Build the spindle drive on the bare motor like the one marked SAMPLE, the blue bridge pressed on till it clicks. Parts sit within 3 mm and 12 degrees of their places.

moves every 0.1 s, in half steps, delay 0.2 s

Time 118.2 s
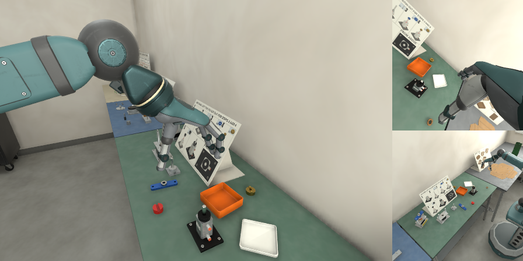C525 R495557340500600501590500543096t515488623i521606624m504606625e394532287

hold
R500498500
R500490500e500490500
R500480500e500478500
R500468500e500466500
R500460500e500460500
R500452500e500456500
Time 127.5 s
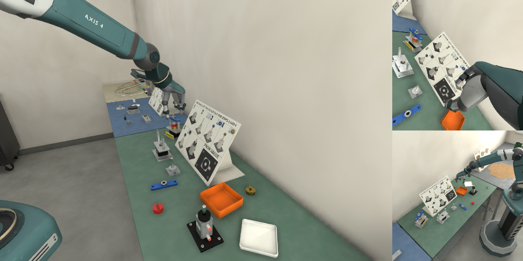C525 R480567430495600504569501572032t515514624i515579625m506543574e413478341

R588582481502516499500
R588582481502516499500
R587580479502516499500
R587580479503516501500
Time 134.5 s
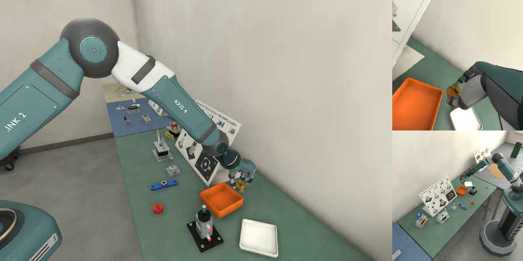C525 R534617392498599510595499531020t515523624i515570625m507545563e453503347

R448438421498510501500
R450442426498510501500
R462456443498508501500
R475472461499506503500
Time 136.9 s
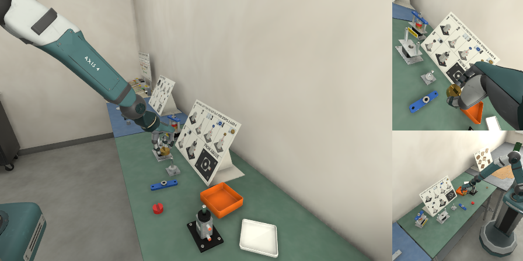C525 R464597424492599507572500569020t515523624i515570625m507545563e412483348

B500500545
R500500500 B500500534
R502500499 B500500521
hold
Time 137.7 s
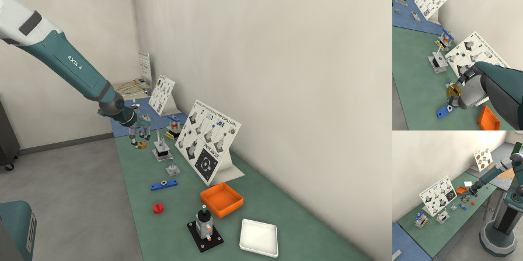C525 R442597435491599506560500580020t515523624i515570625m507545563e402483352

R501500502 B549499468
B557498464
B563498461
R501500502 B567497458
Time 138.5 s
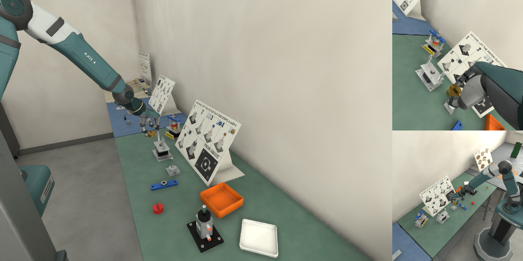C525 R447597463493599508574500567020t515523624i515570625m507545563e392483387

B555498467
B547499472
B537499478
B526499484
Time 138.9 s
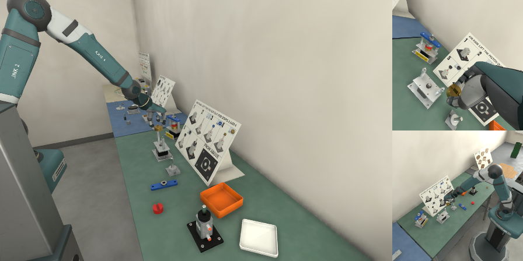C525 R451598477494599508580500560020t515523624i515570625m507545563e389483409

R499498498 B514499491
hold
hold
hold
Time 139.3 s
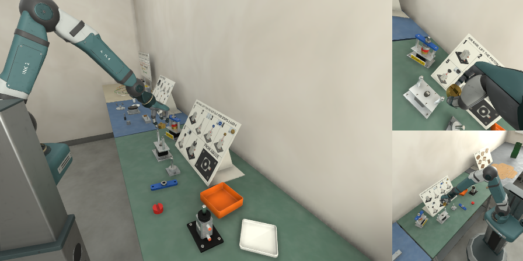C525 R454597485494599508583500555020t515523624i515570625m507545563e389483419

hold
hold
hold
R500484500 B500500500
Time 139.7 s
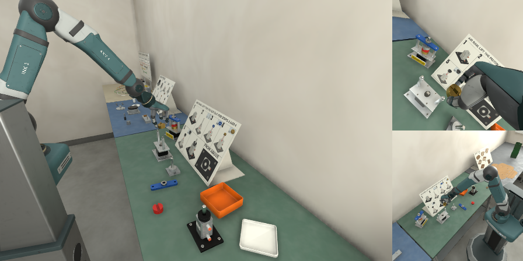C525 R454597484494599509583500556020t515523624i515570625m507545563e389483419

R499474503
R496478506500498500500
R494498511
R492532521500496500500
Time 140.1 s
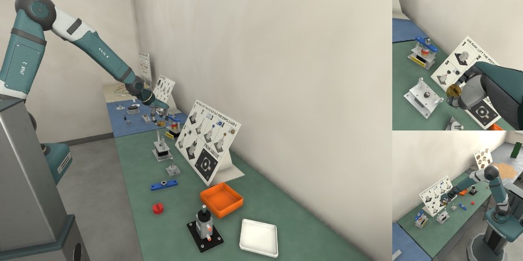C525 R454594485494599509583500556020t515523624i515570625m507545563e387482418

R487562528500494500500
R485582534500494500500
R483588534502494499500
R483586534502494499500
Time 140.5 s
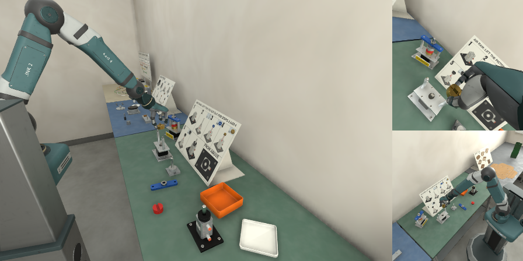C525 R452602489493599508581500559020t515523624i515570625m507545563e390484422

R485580529502494499500
R491562519
R494542507500498500500
R499518503
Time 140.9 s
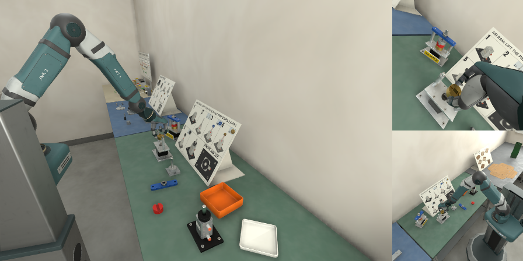C525 R449620496493599509578500562020t515523624i515570625m507545563e398494434

hold
R500498500
hold
hold
hold
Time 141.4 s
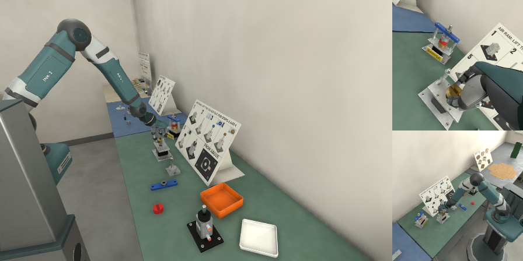C525 R448624496493599509578500563020t515523624i515570625m507545563e400497437

R500504500
R501510497500502500500
R501512497
R499510498
R500508500
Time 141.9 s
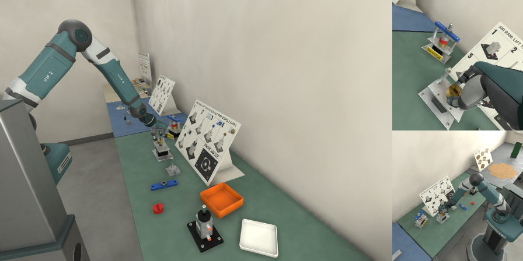C525 R449625496493599509578500562020t515523624i515570625m507545563e400498437

R500506500
R500504500
hold
hold
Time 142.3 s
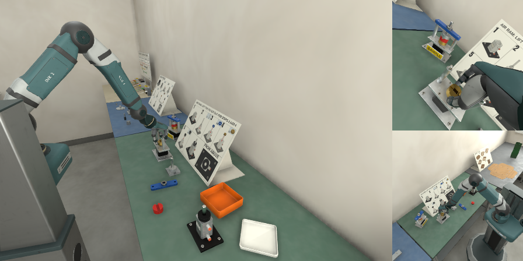C525 R449627496493599509578500562020t515523624i515570625m507545563e401499438

hold
R500504500
R500510500t501510498i501490498
Rt500503499i500496499
Rt500499500i500501500
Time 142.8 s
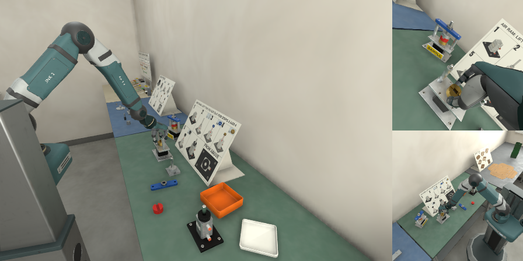C525 R449627496493599509578500562020t515523624i515570625m507545563e402499438

Rt500497500i500503500
Rt500495500i500505500
Rt500494500i500507500m500499505
Rt500497500i500505500m500498507
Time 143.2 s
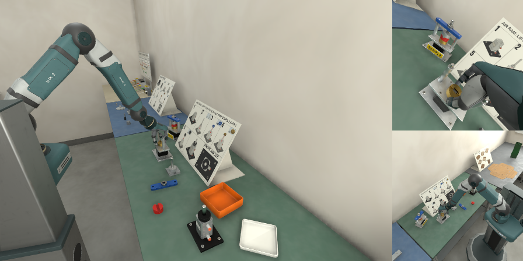C525 R449628496493599509578500562024t515520624i515572626m507545563e402500439

Ri501502500m500498508
Rm500500506
hold
Rm500501502
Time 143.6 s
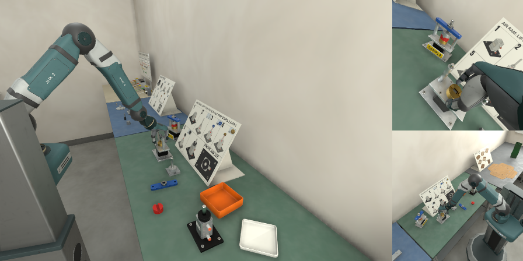C525 R449628496493599509578500562029t515516624i515578626m507543571e402500439

hold
Rm500500501
R500498500
R500478500
R500450500
R501418497500502500500
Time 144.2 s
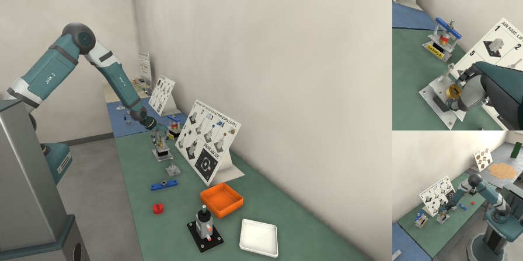C525 R449628496493599509578500562029t515516624i515578626m507543574e402500439

R501402493t501498500i500502500
R502412477503506501500
R505438458503512503500
R508472432504520505500t500499500
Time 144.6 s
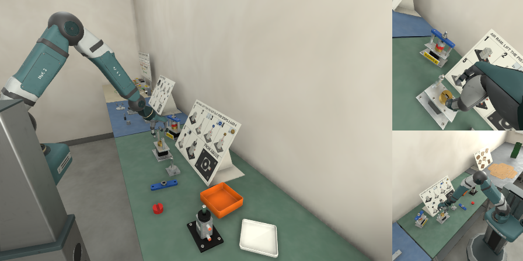C525 R449614495493599509579500561030t515516624i515578626m507543574e396491431

R511502409504526505500
R514524392506530504500
R516534387506532504500
R515538385508534503500
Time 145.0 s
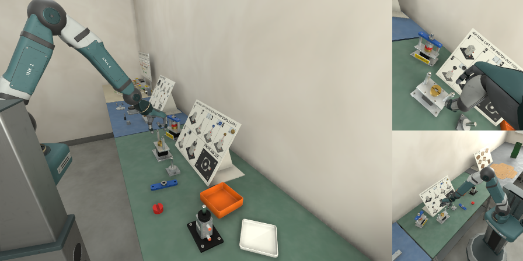C525 R450606483492599514586500550032t515514624i515579625m507543574e391485422

R514540383508536503500
R516540382508538503500
R516540382507538501500
R515540381507538501500
